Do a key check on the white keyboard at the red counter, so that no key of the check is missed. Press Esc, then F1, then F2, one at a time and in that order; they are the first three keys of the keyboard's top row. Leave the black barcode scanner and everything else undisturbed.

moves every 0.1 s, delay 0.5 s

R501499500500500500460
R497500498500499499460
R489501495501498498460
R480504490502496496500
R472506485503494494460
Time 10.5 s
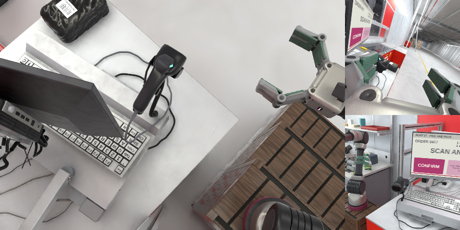C577 R552649310420508559559491580112

R466510480503493493460
R462513475503492492460
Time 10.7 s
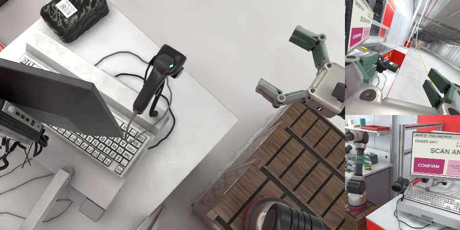C577 R551649309420509559558491581112

R461517471504491491460
R463520469504490490460
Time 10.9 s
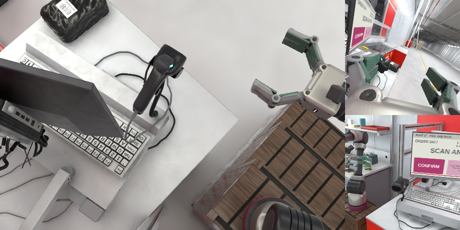C577 R545650307418511556555487583076

R466524468504490490460
R469526468504490491467
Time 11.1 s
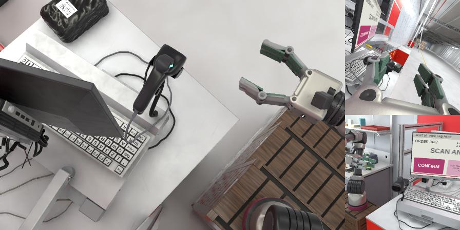C577 R539652304416513553551483584072

R470528468504491491500
R470530468504491491500
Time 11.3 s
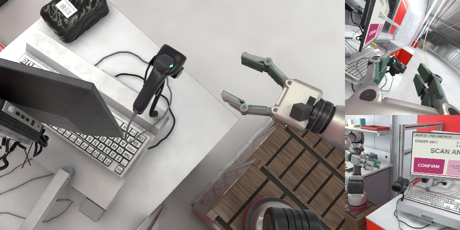C577 R531656298414517548545478587054

R470531469504490490500
R470532471504490490500
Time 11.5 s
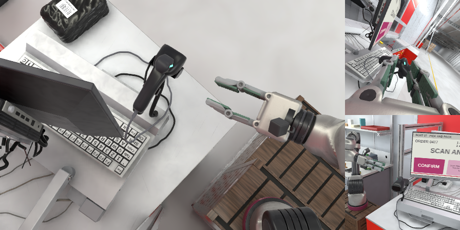C577 R521662290412523542535471589009

R468532474503491491500
R467532476503491491500
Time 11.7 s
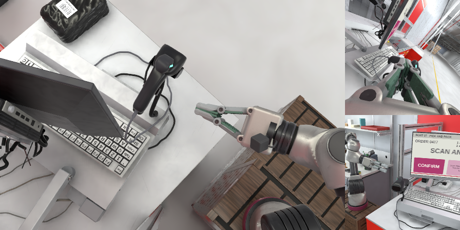C577 R515669283411527537527467590000

R465532479504491490500
R462531481504490491500
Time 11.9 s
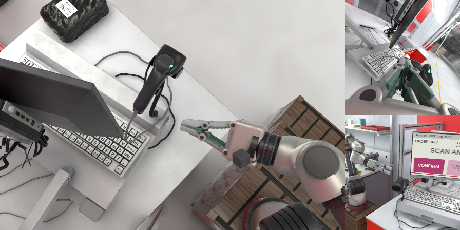C577 R510674278411531533520463591000

R461528484504491492500
R464524488503492492500
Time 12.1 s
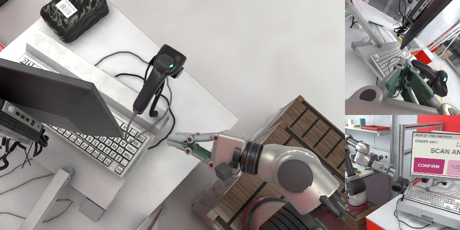C577 R503681273411536528512460591000

R469519491503493493500
R474514494502494495500
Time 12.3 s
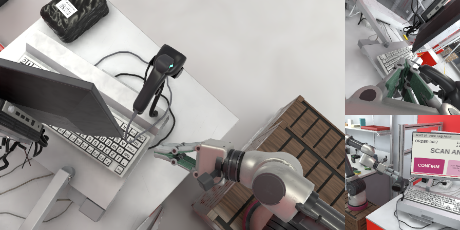C577 R495688269412542523503457590000

R480509497502496496500
R487506498501497497500
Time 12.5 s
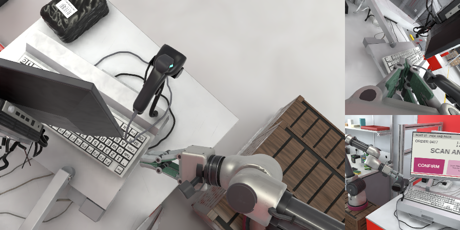C577 R485696265414548518492454589000

R493502499
R497500500500499500500
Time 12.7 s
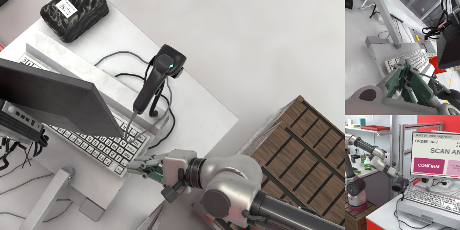C577 R479699264416551515487453587000

R499500500
hold
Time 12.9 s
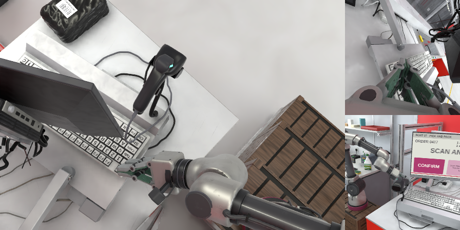C577 R474702263417555513482452586000

hold
hold
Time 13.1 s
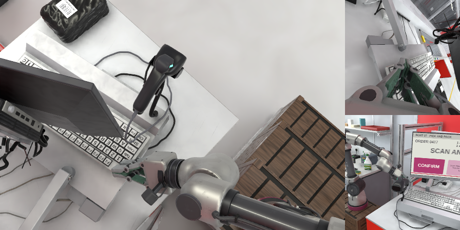C577 R472702263417555512481452586000

hold
hold
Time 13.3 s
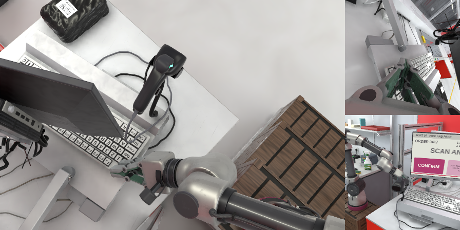C577 R472703263417555512481452586000

R502497500
R503496500
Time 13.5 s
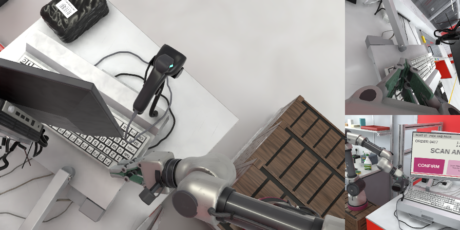C577 R472703263417555512481452586000

hold
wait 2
R499501500
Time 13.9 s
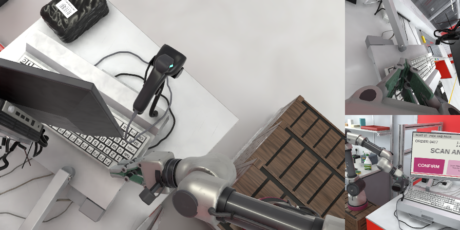C577 R472702263417555512481452586000

R496503500
R494506500500499499500
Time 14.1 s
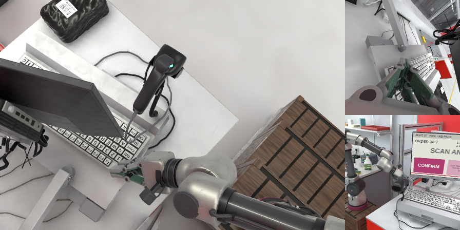C577 R472702263417555512481452586000

R493508499
R494508499
R496508499
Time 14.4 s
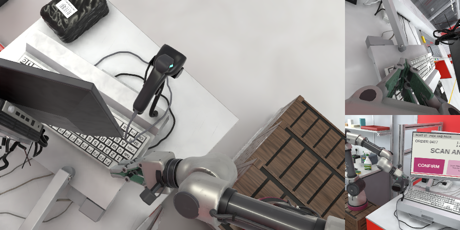C577 R472702263417555512481452586000

R498510499
R499512499
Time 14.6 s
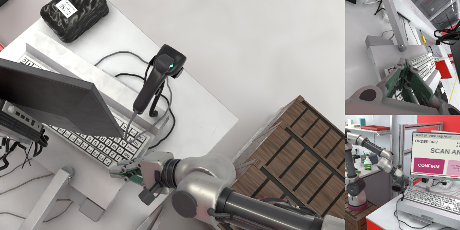C577 R471703263417555512480452586000

R501507499
R502501500
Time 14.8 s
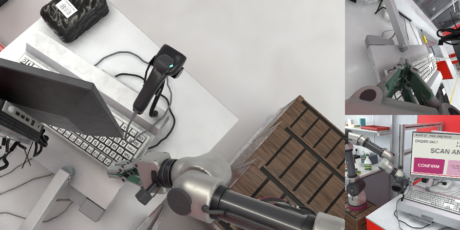C577 R469706262418556511479453586000

R502495501500500500500
R502489502501500500500
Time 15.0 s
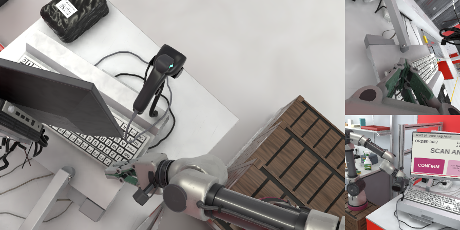C577 R468709262418556511480452586000

R496488505504498500500
R490492507508496500500
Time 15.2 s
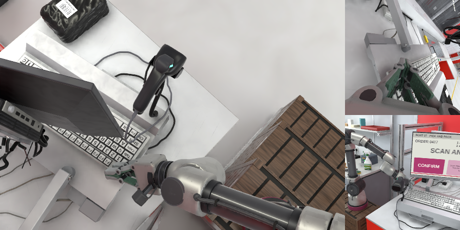C577 R467710262418556512480452585000

R486497508510495500500
R486499508510495500500
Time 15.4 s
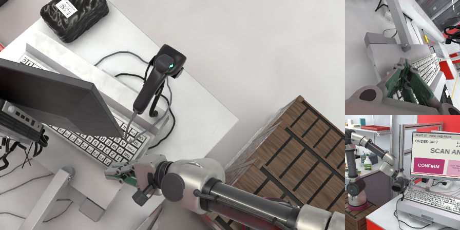C577 R467710262418555512480452585000

R489501506508496501500
R494502503505498501500
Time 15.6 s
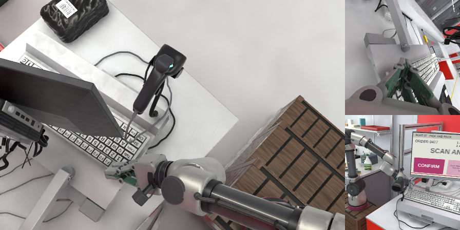C577 R467708262418555512479451585000

R498506501
R500510499500499500500
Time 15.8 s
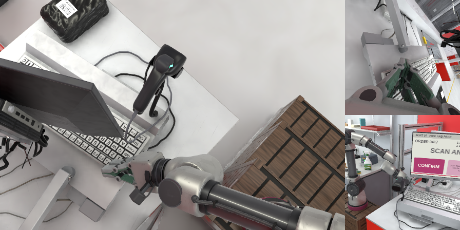C577 R464707265417555513475444579000

R501507499
hold
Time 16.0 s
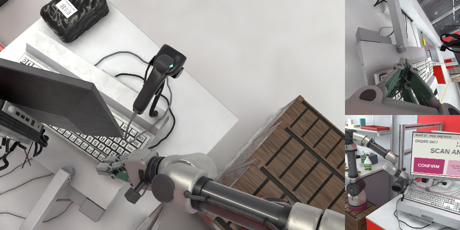C577 R461707266417554514473440576000

R502495500
R502489502500500500500
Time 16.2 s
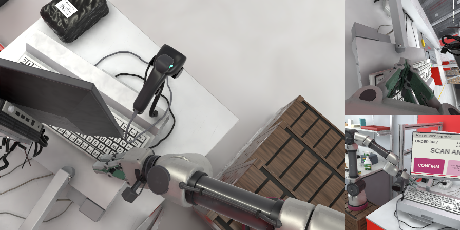C577 R460708266417553514473438573000

R497488504504499500500
R492493506507497500500
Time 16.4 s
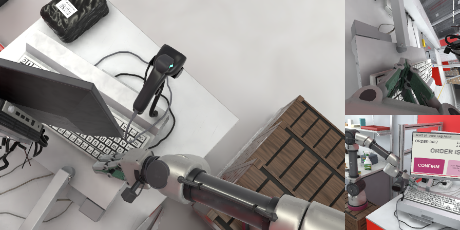C577 R460710266417553514473438573000

R492498505506497500500
R495501503504498500500
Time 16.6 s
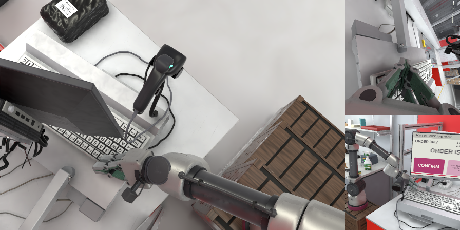C577 R460710266417553514473438573000

R499507500
R500511499
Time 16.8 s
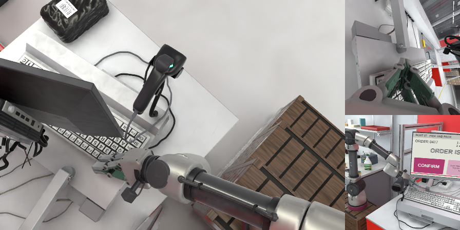C577 R460708267417553514472437573000

R501507499
hold
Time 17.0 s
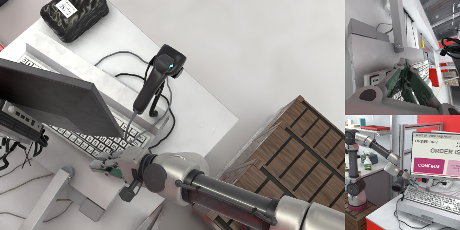C577 R457707268416553515470434568000

R502495500
R503489501
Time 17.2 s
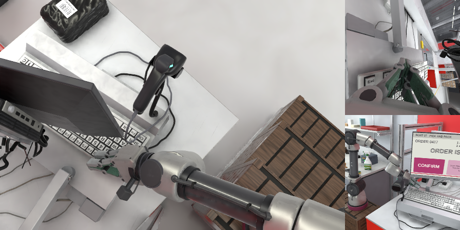C577 R456708268416553515469432566000

R502489501
hold
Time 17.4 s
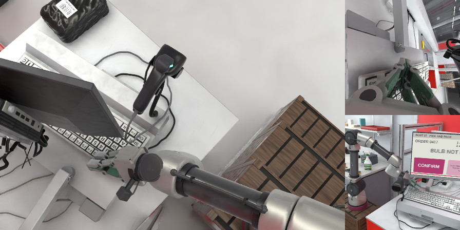C577 R456711268416552516470432566000

hold
R502498500
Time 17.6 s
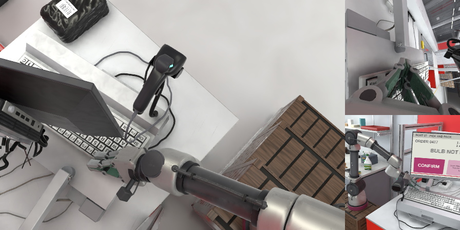C577 R456711268416552516470432566000

R503497500
R509492500
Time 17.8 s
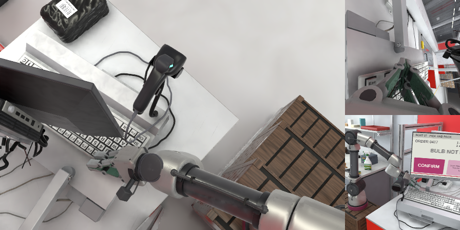C577 R456708268416553515469432566000

R516487499
R526482499
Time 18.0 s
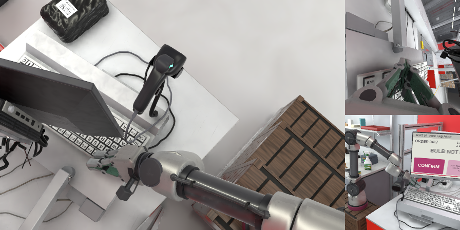C577 R456708268416553515469432567000

R533479500
R542477501
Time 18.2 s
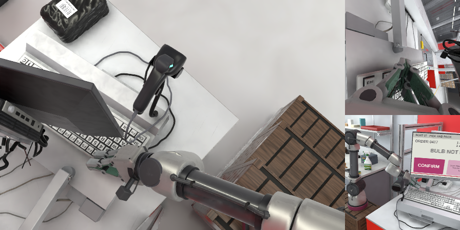C577 R456708268416553515469432567000

R547476501500501500540
R550476502500501500540
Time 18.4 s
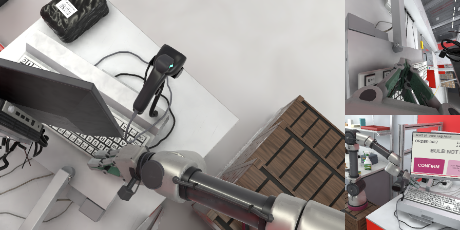C577 R459706268416553515469432567000

R551478502500501500540
R551479503500501500540
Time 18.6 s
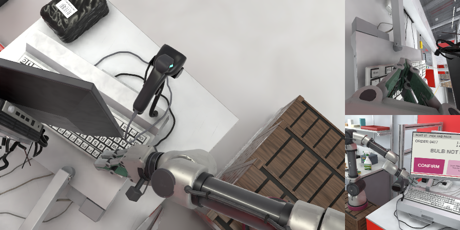C577 R466702268416552515469432566000

R550479503500500499540
R545482503500500499540
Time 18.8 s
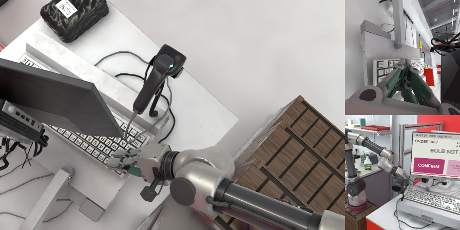C577 R475697268416552515470432567000

R538485503500501500540
R529488503500501500540
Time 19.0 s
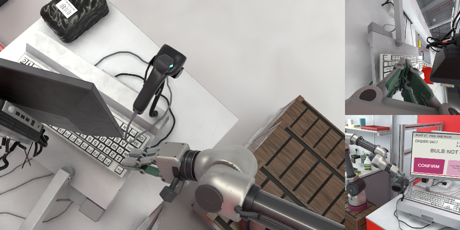C577 R488691267416552515470432567026

R521491502500500499523
R512495502
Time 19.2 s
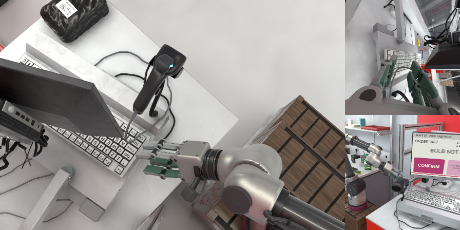C577 R496688267416552515470432567053

hold
hold
